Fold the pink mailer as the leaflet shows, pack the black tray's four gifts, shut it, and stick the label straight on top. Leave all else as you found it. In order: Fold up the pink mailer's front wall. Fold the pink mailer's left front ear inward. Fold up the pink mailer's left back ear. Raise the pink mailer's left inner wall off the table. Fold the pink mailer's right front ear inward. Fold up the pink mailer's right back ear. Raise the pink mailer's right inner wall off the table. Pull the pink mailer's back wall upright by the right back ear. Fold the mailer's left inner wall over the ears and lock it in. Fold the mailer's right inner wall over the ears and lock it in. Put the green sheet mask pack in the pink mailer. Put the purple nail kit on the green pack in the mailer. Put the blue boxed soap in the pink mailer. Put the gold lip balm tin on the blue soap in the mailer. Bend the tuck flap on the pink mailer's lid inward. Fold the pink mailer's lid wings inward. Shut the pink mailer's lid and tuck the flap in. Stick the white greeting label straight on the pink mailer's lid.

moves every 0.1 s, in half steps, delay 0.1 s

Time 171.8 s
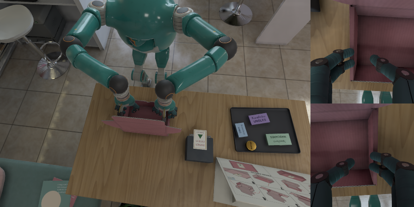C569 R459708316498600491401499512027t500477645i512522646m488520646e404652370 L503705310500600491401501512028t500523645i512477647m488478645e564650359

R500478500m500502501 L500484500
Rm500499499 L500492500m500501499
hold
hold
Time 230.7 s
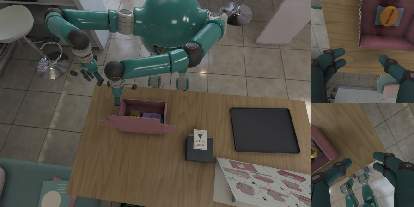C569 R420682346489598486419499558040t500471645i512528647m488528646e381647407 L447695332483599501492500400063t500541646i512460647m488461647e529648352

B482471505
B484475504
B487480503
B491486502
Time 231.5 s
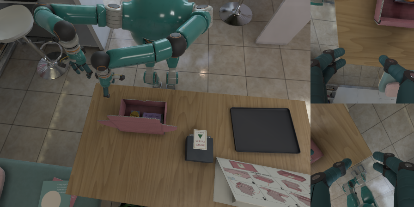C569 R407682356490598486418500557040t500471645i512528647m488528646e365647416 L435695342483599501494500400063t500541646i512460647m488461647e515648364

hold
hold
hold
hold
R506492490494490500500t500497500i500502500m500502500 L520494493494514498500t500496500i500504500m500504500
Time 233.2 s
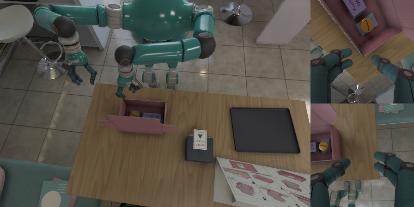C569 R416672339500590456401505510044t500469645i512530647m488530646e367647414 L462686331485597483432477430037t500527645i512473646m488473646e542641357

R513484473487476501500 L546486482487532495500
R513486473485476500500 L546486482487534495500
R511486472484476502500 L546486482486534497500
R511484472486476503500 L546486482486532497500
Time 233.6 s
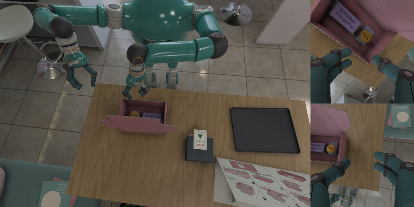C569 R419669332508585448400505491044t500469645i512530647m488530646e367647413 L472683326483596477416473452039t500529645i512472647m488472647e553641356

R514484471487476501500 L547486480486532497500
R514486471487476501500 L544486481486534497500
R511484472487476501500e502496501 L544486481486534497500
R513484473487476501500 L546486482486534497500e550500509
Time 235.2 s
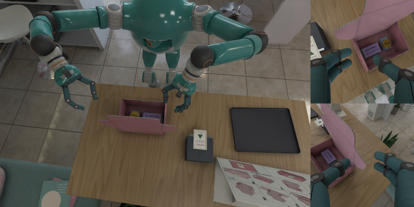C569 R430654306549561438432482429044t500469645i512530647m488530646e370649404 L512670309461585465419486557039t500529645i512472647m488472647e594648365

R520486471484476502500 L545486479486534497500
R538490470487476501500 L540494475486532497500e519506512
R555494470488480502500 L530508467486532497500
R568502475491486501500 L505536455490526498500
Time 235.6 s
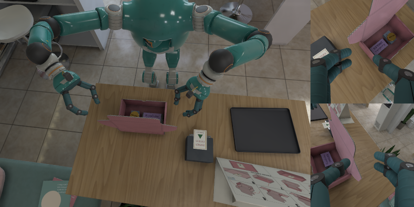C569 R436651300559555441446473420044t500469645i512530647m488530646e374650396 L522667304455583467435495576039t500529645i512472647m488472647e600651368

R571508483496492500500 L479562449494516498500
R558512491e518494481 L471560458496508499500
R540508497 L476542473
R522502500 L487520489
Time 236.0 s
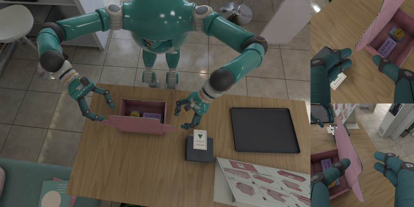C569 R450653296563554444452470418044t500469645i512530647m488530646e380650389 L519678295451582469447500585039t500529645i512472647m488472647e596656363

R506500500 L495506496
hold
L500500500
R502502501t500504500i500495500m500496500 L500502500t500496500i500504500m500504500
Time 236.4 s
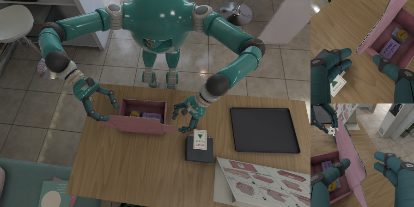C569 R453653296563553444452470418044t500469645i512530647m488530646e381650388 L518680293451582469447500585039t500529645i512472647m488472647e595657362

R516514498t500510500m500490500 L493510495t500495500i500505500m500505500
R528528494t500507500i500495500m500494500 L486520492t500495500i500505500m500505500
R535534492t500505500i500495500m500495500 L485526490t500495500i500505500m500505500
R535532494t500503500i500495500m500496500 L487528490t500495500i500505500m500505500
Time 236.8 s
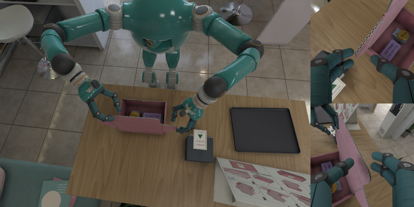C569 R457657295563553444452470418031t500476645i512525647m488523647e381650387 L516683292451582469447501585030t500524645i512477647m488477647e594658361

R529526497i500498499m500498499 L485526490t500498500i500502500m500501500
R519518497t500508498i500495499m500494499 L485524490t500493498i500506499m500505499
R509508499t500502500i500498500m500498500 L488520493t500498499i500502499m500502499
Rt500506498i500494499m500495499 L491514496t500494498i500505499m500505499
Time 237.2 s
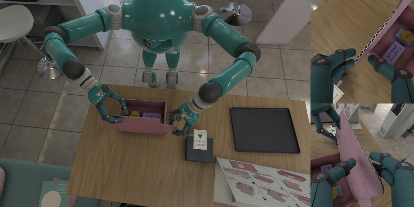C569 R462662294563553444452470418021t500481645i512520646m488519646e383652385 L513689289451582469447501585020t500518645i512482646m488481646e592661359

Rt500497501i500500501m500501501 Lt500502501i500499500m500500501
R500500500m500502501 L498502499
Li500498501
Ri500501500
Rt500504500i500495500m500496500 Lt500497501i500503501m500505500
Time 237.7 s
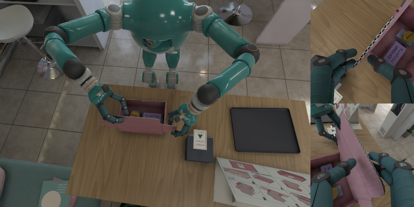C569 R462662295563553444452470418023t500480645i512519647m488519647e383652385 L512690289451582469447501584020t500519645i512482646m488481647e591662359

Ri500494500m500495500 Lt500496500i500505500
Rt500505500m500494500 Lt500495500i500505500m500506500
Rt500505500i500494500m500494500 Lt500495500i500506500m500506500
Rt500505500i500494500m500494500 Lt500495500i500505500m500501499
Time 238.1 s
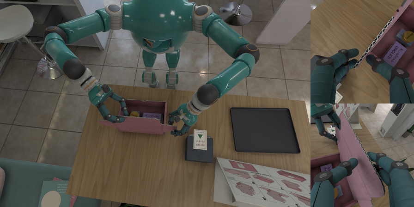C569 R462662295563553444452470418013t500484645i512514647m488515647e383652385 L512690289451582469447501584012t500515645i512486647m488485647e591662359

Rt500505500i500494500m500494500 Lt500500499i500505500m500500499
Rt500505500i500494499m500494499 Lt500501500i500506500
Rt500505500i500494499m500494499 Li500506500
Rt500501499i500498499m500498499 Lt500495499i500503499m500504499
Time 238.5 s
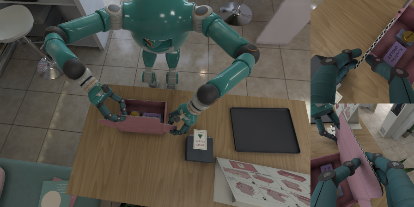C569 R462662294563553444452470418002t500489646i512509647m488509647e383652385 L512690289451582469447501585009t500515646i512492647m488485647e591662359

Rt500509495i500492496m500492496 Lt500486494i500508495m500511496
Rt500519489i500484492m500485492 Lt500484493i500508495m500512496
Rt500525486i500480490m500480490 Lt500485493i500508496m500513495
Rt500523487 Lt500485492i500507496m500515494
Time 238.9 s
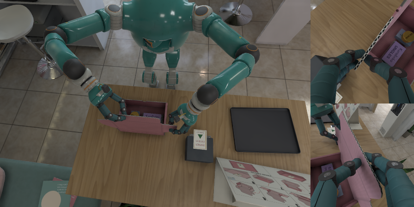C569 R463662295563553444452470417000t500491644i512507646m488507646e383652385 L512690289451581469447501585001t500511645i512498644m488487647e591662359

Lt500483491i500509496m500516493
Lt500480489i500511494m500518492
Lt500478488i500512493m500519491
R499500502497500501500
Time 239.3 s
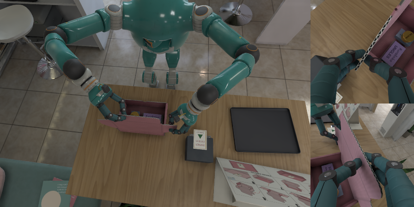C569 R463662294563553444452470417000t500492644i512506646m488507646e383652385 L512690289451582469447501585000t500510644i512499644m488488646e591662359

R499500508493496506500 L504500501497500501500i500513493m500520491
R500500515489492511500 L503500503
R501500520487490512500 L502500505497498501500
R501502520485488511500 L502500505497498503500
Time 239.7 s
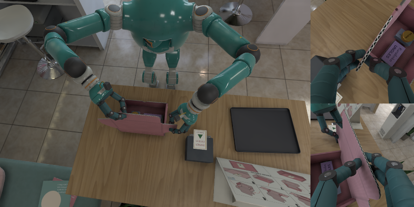C569 R463662297563553443458463418000t500492644i512506646m488507646e382652385 L512690290451581468447502585000t500510644i512499644m488488646e592662359

R499504523483486515500 L503500510497498503500
R500506526479482520500 L504500512495498502500
R502508529479482522500 L505500515495498502500
R500510528479482520500e486496518 L502502516496498505500
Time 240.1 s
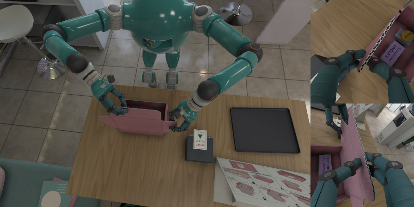C569 R463663302563553443472447420000t500492644i512507646m488505646e379653388 L512690292450579465447504584000t500510644i512499643m488488646e595662361

R500512528479482520500i500480490m500485492 L502502516496498505500
R500516528479484520500 L500502515497498503500
R500518526477486519500 L500502515497498503500
R499522523476488518500 L499502514496498505500
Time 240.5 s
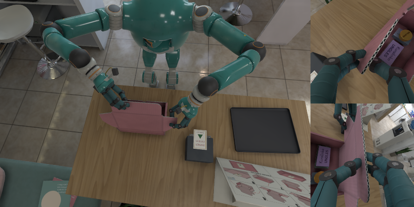C569 R464664308564551442490432428000t500492644i512508646m488505645e376652392 L512691295448577462446505584000t500510644i512499643m488488646e599663363

R500526522476488518500i500478488 L499502514496496505500
R499528519476488518500 L497502514497496503500
R499530514476490516500 L495500513499496504500
R500530506478490517500 L494500510500494504500
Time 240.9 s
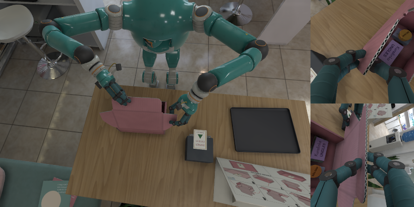C569 R464667313563546438504418443000t500493644i512510646m488505645e373654397 L512692298448574458444507582000t500510644i512499643m488488646e602663365

R499530502480492518500 L494500509501494503500
R500530500480492518500 L492500510501494503500
R500530500480492518500 L492500510501492503500
R501528498481492516500 L492502510502492501500i500514493m500516493
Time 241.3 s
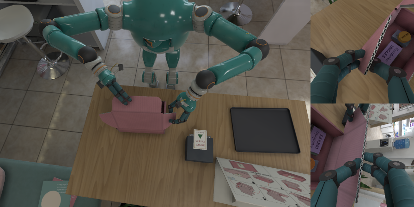C569 R464670314563542435516411458000t500492644i512508645m488505645e371655399 L511692300448573455439506579000t500509644i512498644m488490645e603663366

R501526496480492518500i500479491 L493500506500496500500
R501526496478494517500
R500526496478494517500
R500526496479492520500 Lt500479488i500516492
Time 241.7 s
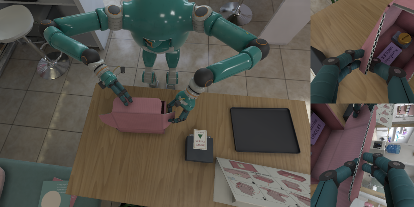C569 R464673314562537431528407475000t500491645i512508645m488505645e369657400 L511692301450573454437506577000t500509644i512497644m488491645e603662366

R500526494479492522500e501502498
R500526494479494522500 L497502501e501492503
R503526493479494522500
R504528491478494523500t500525485i500480491m500487494
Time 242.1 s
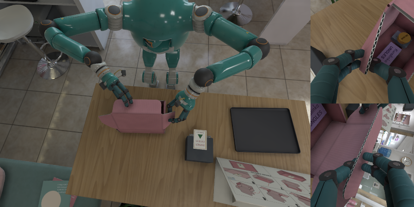C569 R464676314561532428541409494000t500490645i512509646m488505645e369658401 L511692301450573454437506577000t500509644i512497644m488492645e603662367

R502528490476494527500
R502530490478494528500
R503530488477494530500t500524485i500475489m500483491
R503528488480496529500 Li500517491m500513494
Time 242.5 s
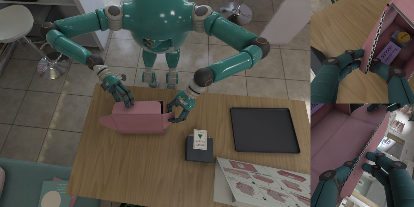C569 R464678313561526425554417515003t500490645i512514648m488506645e368661401 L511692301450573454437506577000t500509644i512497644m488492645e603661367

R503522493499502513500
R503514497522506494500
R504508501533508487500
R503506503534510485500
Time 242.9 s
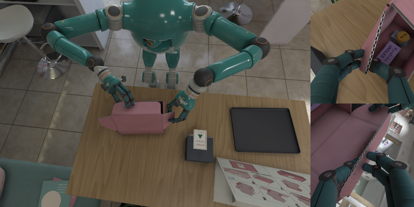C569 R464678313562526426553416515003t500491645i512515648m488507645e368662400 L511692301449573454437506577000t500509644i512497644m488492645e603661367

R503502503532510485500
R504500501532510485500
R504498501532510485500t500523487i500476489m500481491
R504498501529510486500
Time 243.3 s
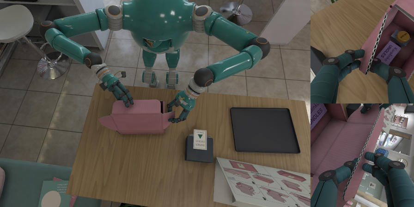C569 R464676314562532429541409494000t500491644i512511648m488507645e368659401 L511692301450573454437506578000t500509644i512498644m488491645e603661367

R504500501518506492500
hold
hold
R503508499i500479490
Rt500517491i500484493m500485493
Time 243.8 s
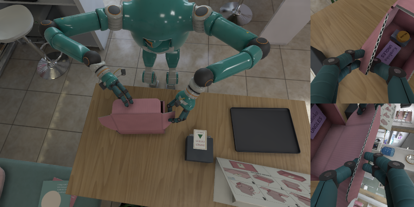C569 R464675314562535430535408485000t500492644i512510647m488506645e369658401 L511692301450573454437506578000t500509644i512498644m488491645e603661367

Rt500506497i500494498m500495498
Rt500499500i500501500m500501500
Rt500498500i500502500m500502500
Rt500497500i500503500m500503500
Rt500496500i500504500m500504500
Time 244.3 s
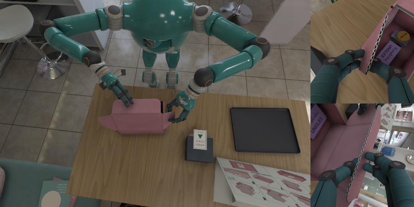C569 R464675314562536430536408484003t500490645i512512648m488508645e369658400 L511692301449573454437506578000t500509644i512498644m488491645e603661367

Rt500487501i500512499m500514501
Rt500484501i500518498m500521500 Li500517490m500513495
Ri500517498m500522500
Rt500492500i500512498m500510500
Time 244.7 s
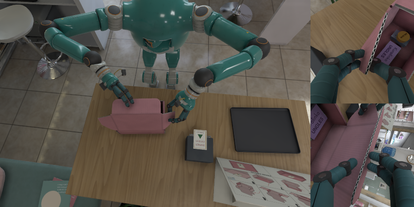C569 R464676314562536430536408484025t500479645i512524647m488520646e369658400 L511692301449573454437506578000t500509644i512498644m488491645e603661367

Rm500501501
hold
Ri500499500m500497500
Ri500497500m500498500
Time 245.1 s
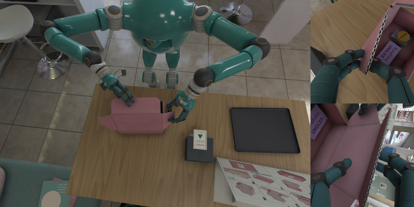C569 R464676314561536430536408483044t500471645i512536645m488530647e369658400 L510692301449573454437505578000t500509644i512498644m488491645e603661367

Ri500495501
Ri500494501
Ri500493501
Ri500493500
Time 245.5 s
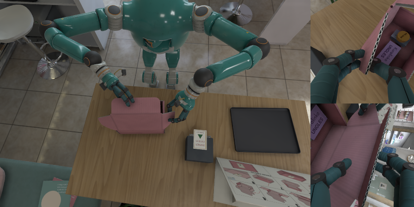C569 R464676314562536430536408484042t500471645i512533646m488528647e369658400 L510692301449573454437505578000t500509644i512498644m488491645e603661367

R497500503503500499500i500493500
R480488513513498494500i500493500
R462474526522496487500
R462472526520496487500i500495500
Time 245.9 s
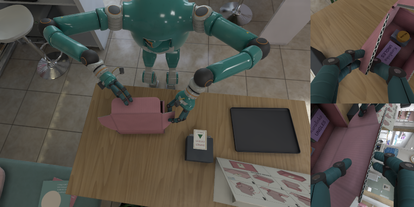C569 R462674316563539433533408478039t500471645i512528647m488528647e368657402 L510692301449573454437505578000t500509644i512498644m488491645e603661367

R473480519512496492500e488504525
R483484515509498495500i500501500e491518512
R483484515509500495500i500503500e492530503
R481484514509500495500e488544502
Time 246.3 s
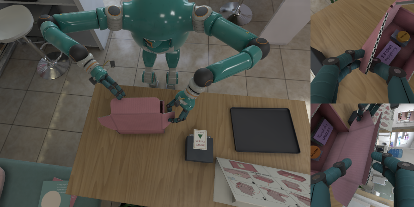C569 R456670320567541438528409470038t500471645i512525647m488528647e365657409 L510692301449573454437505578000t500509644i512498644m488491645e603661367

R481486514509500495500e491550496
R479484515509500495500i500501500e491544501
R465476518514506491500e490512520
R455474521522512489500
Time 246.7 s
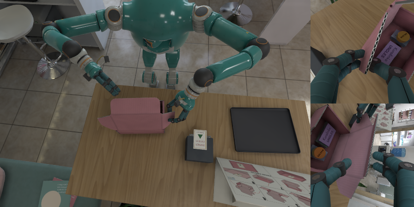C569 R451666324568543440523410463039t500471645i512527647m488528647e363667409 L510692301449573454437505578000t500509644i512498644m488491645e603661367

R460484510524518488500
R471502493527520487500
R476510484527520487500
R479510483526520489500 Li500518489m500512495
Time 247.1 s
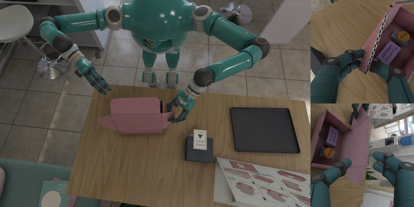C569 R443664325564548440509418444039t500471645i512527647m488528647e362664414 L510692301449573454437505578000t500509644i512498644m488491645e603661367

R479508483526520489500
R479510483526522489500
R479510483524522488500
R479510483524520488500
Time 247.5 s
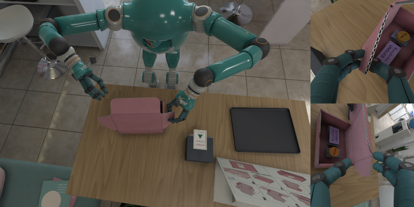C569 R438666321559554440492430429039t500471645i512527647m488528647e363664411 L510692301449573454437505578000t500509644i512498644m488491645e603661367

R476510484526520489500
R476510484526522489500
R479510483524522488500
R479510483525520486500
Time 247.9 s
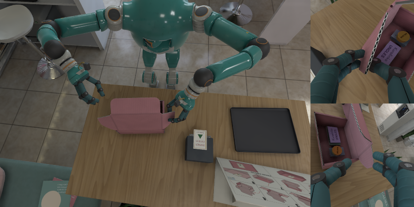C569 R433669318555560442474447420039t500471645i512527647m488528647e364664409 L510692301449573454437505578000t500509644i512498644m488491645e603661367

R479510483527520487500
R479510483526520489500
R477510482526520489500
R476508484526522489500
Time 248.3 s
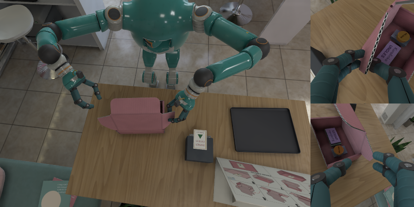C569 R428671314553566447457466416039t500471645i512527647m488528647e365665405 L510692301449573454437505578000t500509644i512498644m488491645e603661367

R478510485526522489500
R482514480523520490500
R499532470519516490500
R518550460516512493500e517514468
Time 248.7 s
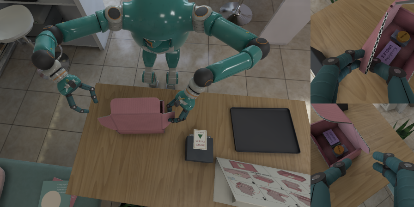C569 R424674310551571451442486419039t500471645i512528647m488528647e367665400 L510692301449573454437505578000t500509644i512498644m488491645e603661367

R526550463e516514472
R523536475503502499500
R513520488
hold
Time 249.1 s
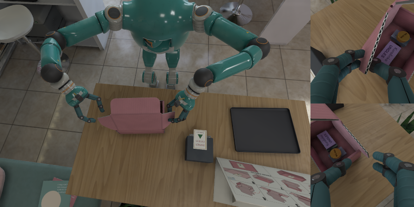C569 R429684303551572454439493421039t500471645i512528647m488528647e371668394 L510692301449573454437505578000t500509644i512498644m488491645e603661367

R500500500
hold
R501502498t500504500i500496500m500496500
R508512490t500505500i500495500m500495500
R516524483t500505500i500495500m500495500
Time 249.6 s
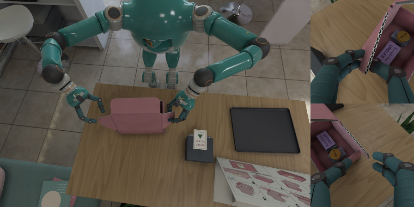C569 R429684303551572453439492421036t500473645i512526647m488526647e371669393 L510692301449573454437505578000t500509644i512498644m488491645e603661367

R519530480t500505500i500495500m500495500
R519530480502500501500t500505500i500495500m500495500
R516524483t500504499i500497499m500497499
R511514489t500502500i500498500m500499500
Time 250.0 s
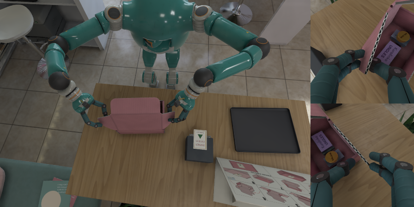C569 R433691299551573454439493421024t500479645i512520647m488521647e373671390 L510692301449573454437505578000t500509644i512498644m488491645e603661367

R506508496t500504499i500497499m500496499
Rt500508497i500493498m500493498
Rt500511496i500491497m500491497
Rt500497501i500502501m500500501
